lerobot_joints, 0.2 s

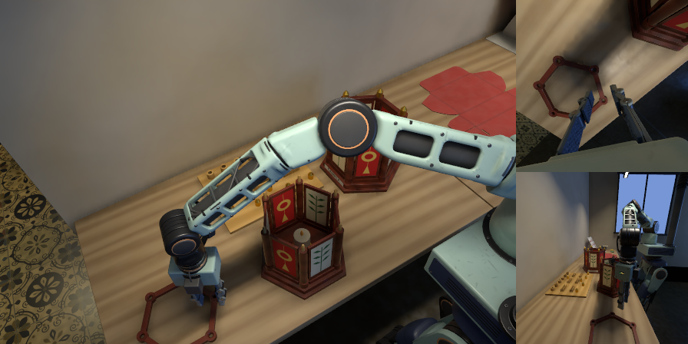R joints -44 72 38 61 -42 61 -68, 331 566 102, -1 -1 -100, -50 -86 1, 40. Torso joints 431. Base. Camera -110 579 984, 61 -25 -75, -48 -87 -10
{"j1.pos": -43.8, "j2.pos": 71.7, "j3.pos": 38.1, "j4.pos": 60.6, "j5.pos": -41.8, "j6.pos": 60.7, "j7.pos": -68.0, "grip.pos": 29, "t1.pos": 431.3, "forward.pos": 0.0, "left.pos": 0.0, "turn_left.pos": 0.0}

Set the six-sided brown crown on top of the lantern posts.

{"j1.pos": -45.8, "j2.pos": 75.3, "j3.pos": 37.5, "j4.pos": 55.9, "j5.pos": -42.3, "j6.pos": 60.1, "j7.pos": -68.9, "grip.pos": 29, "t1.pos": 431.3, "forward.pos": 0.0, "left.pos": -0.1, "turn_left.pos": 0.0}
